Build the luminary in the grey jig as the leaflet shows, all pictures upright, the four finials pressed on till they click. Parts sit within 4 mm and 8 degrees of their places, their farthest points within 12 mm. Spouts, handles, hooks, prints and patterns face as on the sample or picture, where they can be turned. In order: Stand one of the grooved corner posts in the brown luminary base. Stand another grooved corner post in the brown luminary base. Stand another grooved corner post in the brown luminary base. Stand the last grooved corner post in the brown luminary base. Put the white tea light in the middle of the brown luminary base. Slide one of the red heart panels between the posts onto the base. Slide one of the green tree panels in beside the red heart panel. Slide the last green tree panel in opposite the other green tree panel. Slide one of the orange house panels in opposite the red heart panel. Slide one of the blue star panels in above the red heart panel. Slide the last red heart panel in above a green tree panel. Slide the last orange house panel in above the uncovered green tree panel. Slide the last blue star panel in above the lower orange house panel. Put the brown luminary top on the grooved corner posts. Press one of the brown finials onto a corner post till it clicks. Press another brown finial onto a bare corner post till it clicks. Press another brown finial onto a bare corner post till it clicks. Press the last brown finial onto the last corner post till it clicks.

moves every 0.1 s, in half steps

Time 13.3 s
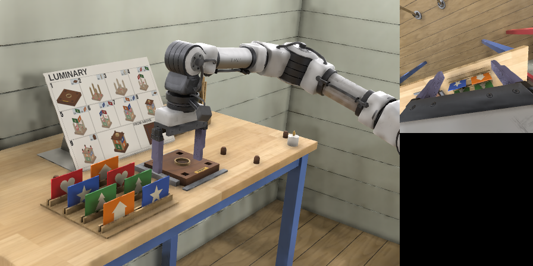C519 R497619530500600500430500428110e563571590

hold
B503499500
B510497500
B521493500
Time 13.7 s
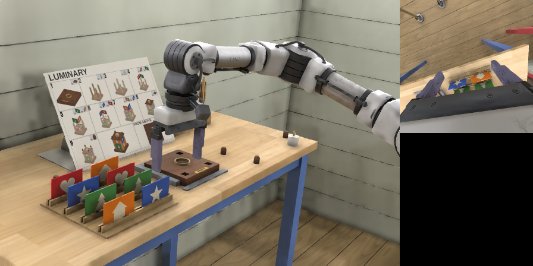C519 R496618532500600500430500428110e562571591

B532489500
B542486499
B549484499
B556482500
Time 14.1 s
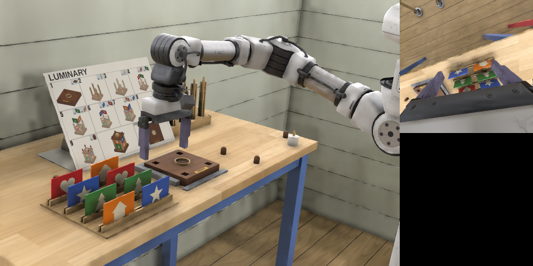C519 R487619549500600500430500429110e555571606

B561480500
B564479499
B565479499
B565479500
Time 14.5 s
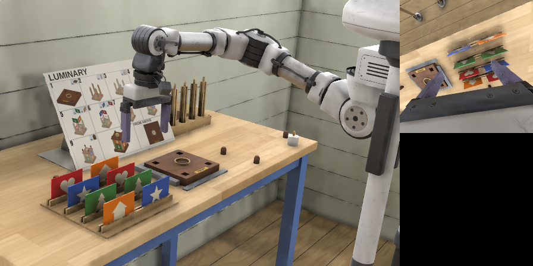C519 R474619575500600500430500429110e542571631

B563480500
B558481499
B552483499
B545485500
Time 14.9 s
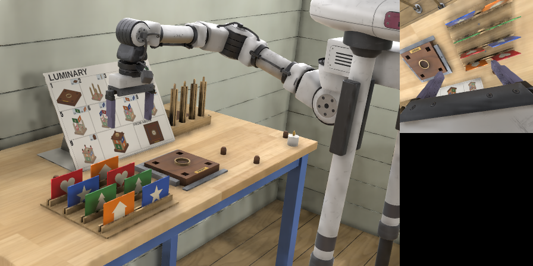C519 R462619598500600500430500429110e530571655

B537488500
B527491500
B516494500
B506498500
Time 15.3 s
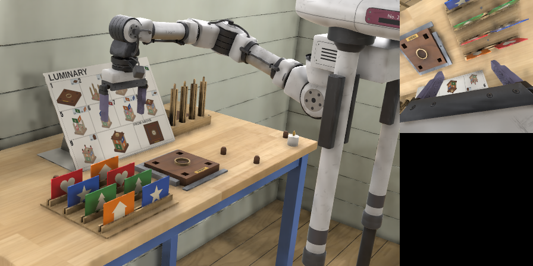C519 R457619607500600500430500429110e524571666

hold
hold
hold
hold
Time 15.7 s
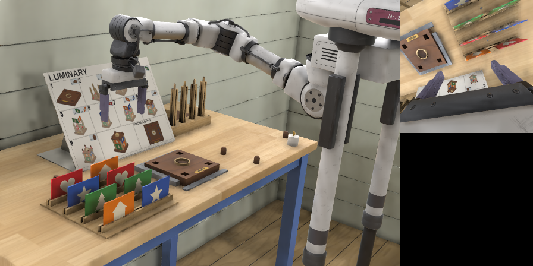C519 R457619607500600500430500429110e524571666

R504498514500506500460
R509496532500512500460
R515492561500522500460
R520490585500532500500
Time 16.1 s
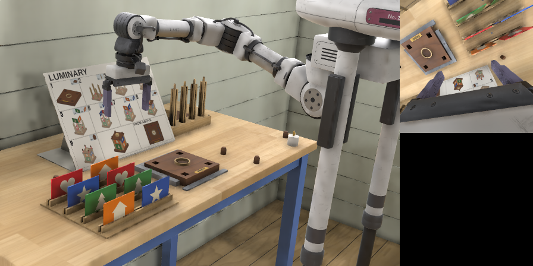C519 R459617616500600500422500437105e528570671

R526488601500538500500
R526488606500538500460
R526488606500538500460
R526488606500540500470
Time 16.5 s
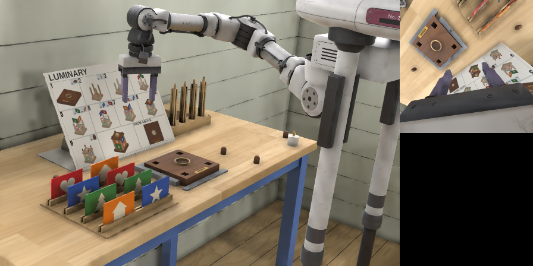C519 R465615638500600500408500462070e541569682

R526486606500540500500
R526486606501540499500
R526488606501538499500
R526490606500538500500
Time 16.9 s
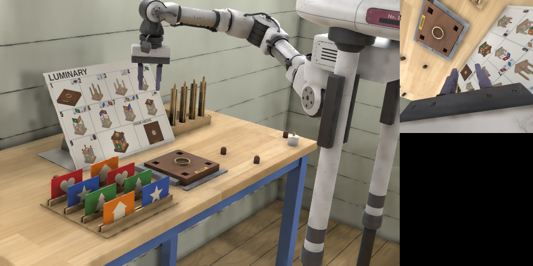C519 R470612660500600500401500490040e554567689

R527488608500540500500
R527486605500540500500
R527488605500538500500
R526488606500538500500
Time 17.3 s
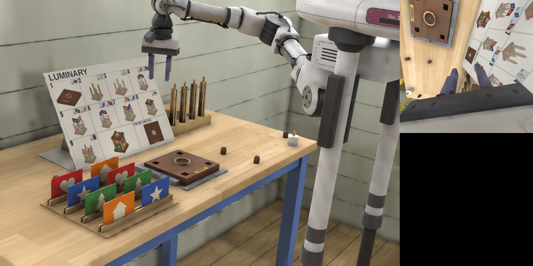C519 R476610683500600499402500518040e564566693

R526488606501538499500
R526488606501540499500
R526488606501540501500
R526492603501538501500
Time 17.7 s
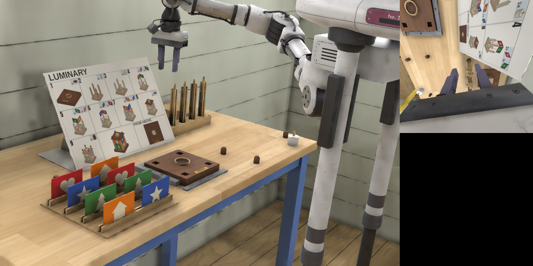C519 R482607705500600500411500546040e570566694

R522514587500534500500
R515536567500530500500
R508544539501518499500
R502536515
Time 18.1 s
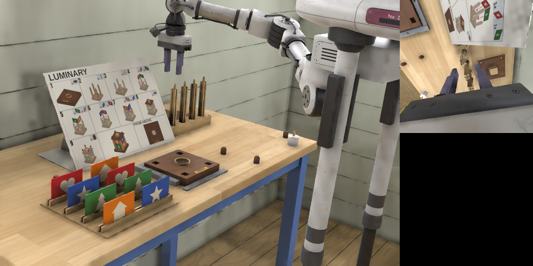C519 R485614717500600500421501561040e571569696

R501520501501500501500
R500508500
hold
hold
hold
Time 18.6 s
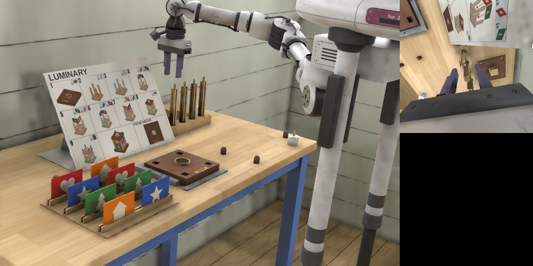C519 R485616717500600500421499561040e572570696

R505510497
R508526494
R511552494499502499500
R509572492
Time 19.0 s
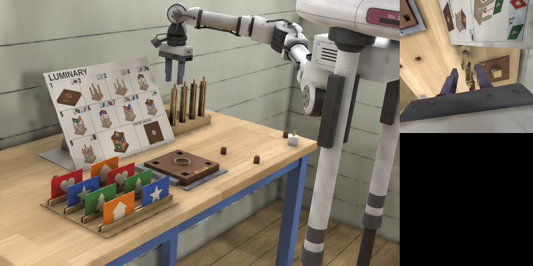C519 R486621717500600500421500561040e574572697

R508582494
R504578498
R500558500
R500538500
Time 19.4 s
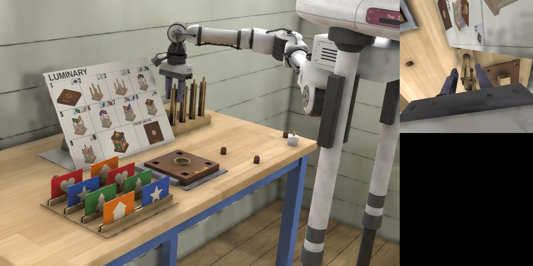C519 R487638716500600500421500561040e576580699

R499516499
hold
R500500500
R500500500500500500460
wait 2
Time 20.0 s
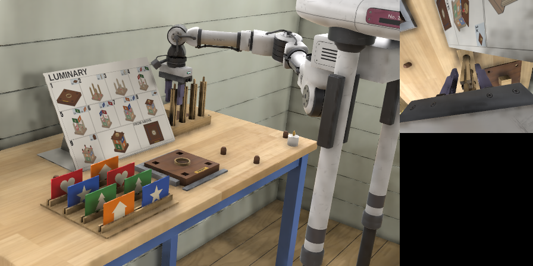C519 R487639716500600500421500561040e576581700

hold
hold
hold
hold
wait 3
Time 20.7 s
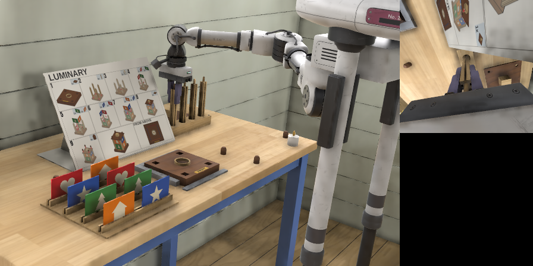C519 R487639716500600500421500561018e576581700

R500486500
R500468500
R500438500
R501418499
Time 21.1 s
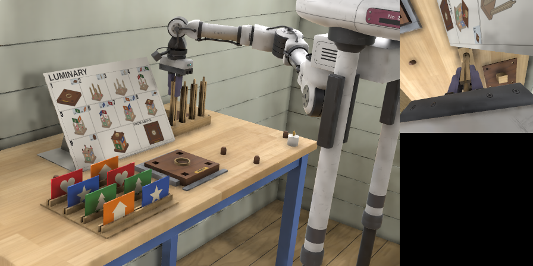C519 R487630716500600500421500561018e576578699

R504416493
R507432480
R517462454
R529486429
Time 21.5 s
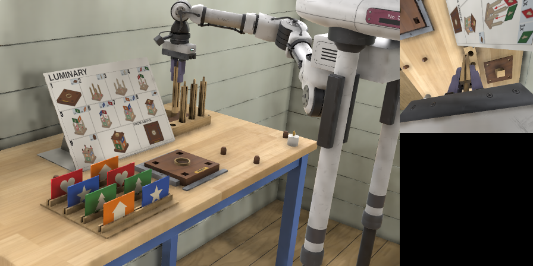C519 R490618709500600500421500561018e578570697

R536502412
R537506402
R532508395
R526506392
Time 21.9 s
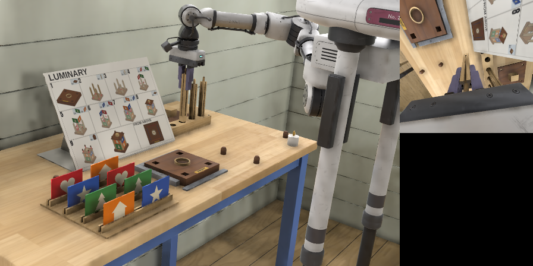C519 R496619691500600500421500561018e586568697

R519508391
R515508390
R508508389
R505506389e465510501
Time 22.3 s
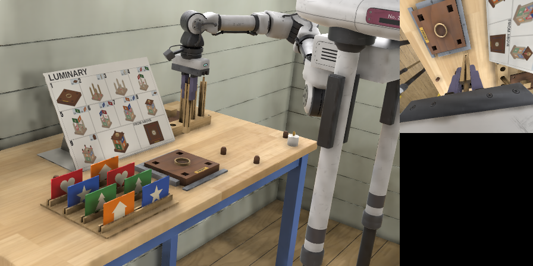C519 R500621665500600500421500561018e585565696

R502506389e453516501
R504508391e450502493
R504506391e448486486
R504506391e440490484
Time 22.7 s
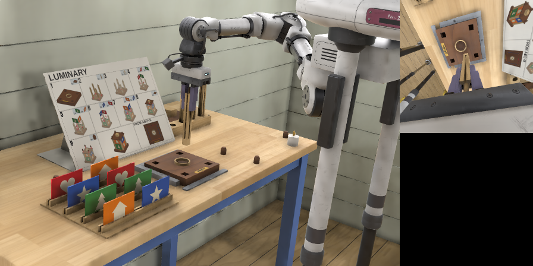C519 R500622642500600500421500561018e575565695

R504506391e424516486
R502508392499498499500e420518482
R503514404e428504476
R503518422500500500500
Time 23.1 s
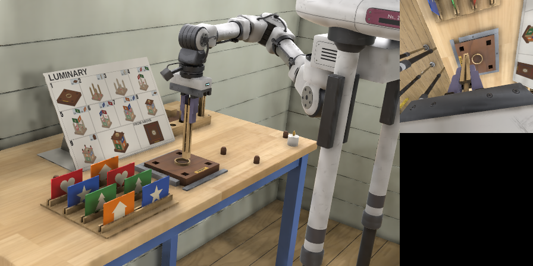C519 R501624620501600500421500561018e559566691

R503524452
R500526479
R500518494
hold
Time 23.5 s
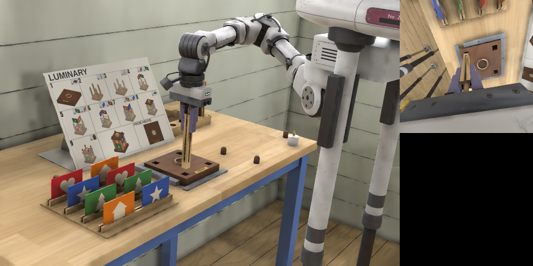C519 R501628616500600500421500561018e554567689

hold
R500500500
R500502500
R500510500
R499518501
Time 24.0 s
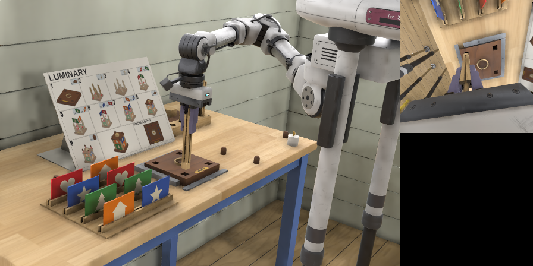C519 R501629616500600500421500561018e554567689

R499522501
R499520501
R500518500
R500516500
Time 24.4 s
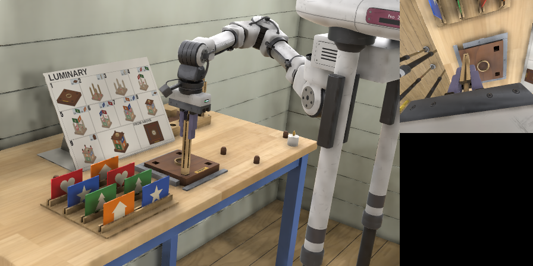C519 R501634616500600500421500561018e553569689

R500520500
R500524500
R500526500
R500526500
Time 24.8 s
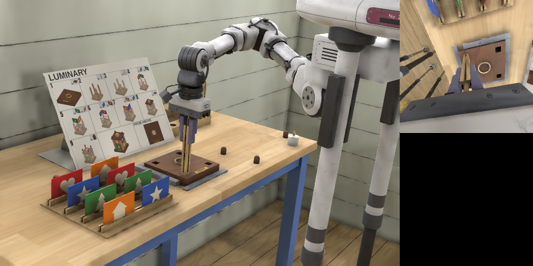C519 R501637616500600500421500561018e552570689

R500520500
hold
hold
R500506500500500500518
R500502500
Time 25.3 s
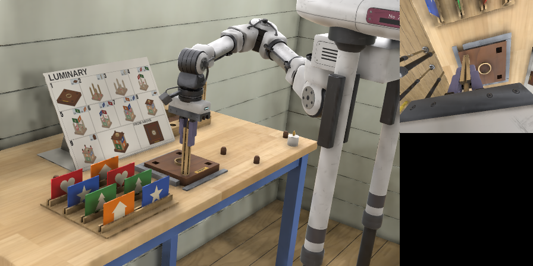C519 R501638616500600500421500561018e552571689

hold
hold
hold
hold
